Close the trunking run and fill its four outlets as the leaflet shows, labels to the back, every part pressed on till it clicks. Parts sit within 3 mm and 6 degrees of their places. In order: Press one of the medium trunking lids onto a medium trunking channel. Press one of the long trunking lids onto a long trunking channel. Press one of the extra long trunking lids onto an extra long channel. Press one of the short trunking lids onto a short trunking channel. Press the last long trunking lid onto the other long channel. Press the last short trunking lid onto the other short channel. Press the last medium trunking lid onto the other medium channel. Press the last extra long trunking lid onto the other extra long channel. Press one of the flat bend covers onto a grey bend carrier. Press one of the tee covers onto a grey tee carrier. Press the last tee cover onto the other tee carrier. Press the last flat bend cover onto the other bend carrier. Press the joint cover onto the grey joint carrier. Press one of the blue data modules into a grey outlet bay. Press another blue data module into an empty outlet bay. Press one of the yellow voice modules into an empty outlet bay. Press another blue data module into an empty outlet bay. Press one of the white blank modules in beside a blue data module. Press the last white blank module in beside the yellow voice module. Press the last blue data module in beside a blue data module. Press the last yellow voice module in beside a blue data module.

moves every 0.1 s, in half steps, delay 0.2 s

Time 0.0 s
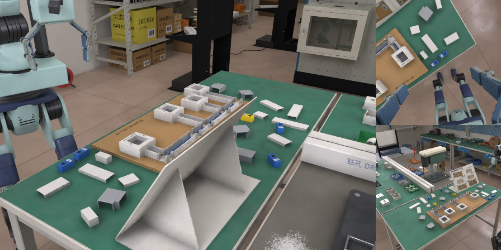C527 R408570484500600500422500438138e352474547

hold
R500506500
R500520500e500518500
R500536500e500536500
R500546500e500544500
R500548500e502544499
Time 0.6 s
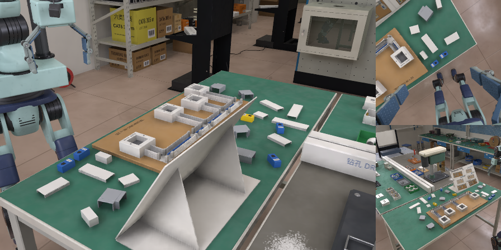C527 R408575484500600500422500438138e352478547

R500544500e500542500
R500532500e497540502
Re497524502
hold
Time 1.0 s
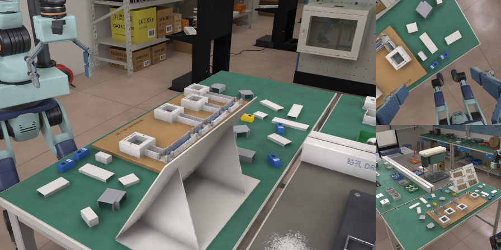C527 R408584484500600500422500438138e352487547

hold
hold
hold
R497526483500514500460
R494554465500532500460
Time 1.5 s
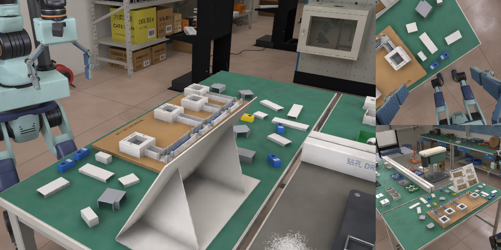C527 R408584483501600500422500438138e352488547

R491578448500550500460
R490586441500564500460
R489586440500572500460
R489584440500574500460
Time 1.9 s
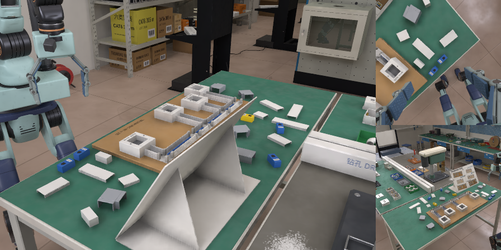C527 R406597475500600500407500462105e360492538

R491582443497574499472
R491582443497572499500
R489586440498572501500
R489588440498568501500
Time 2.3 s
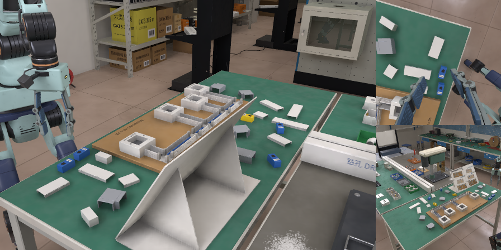C527 R404615462500600500401500517055e370501527

R492576449497550499500
R494558462497532499500
R496530481497516499500
R500510496
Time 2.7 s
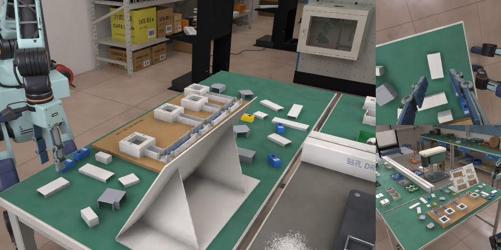C527 R402633451499600501418499557055e378512516

hold
hold
R498528501
R497552502
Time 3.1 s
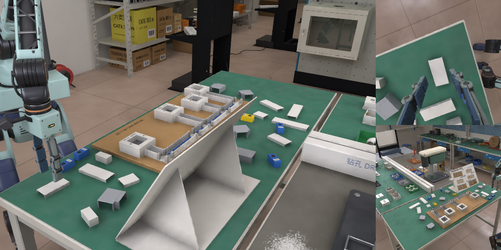C527 R402635449500600500421500561055e379512516

R499554503
R501538502
R500520500
hold
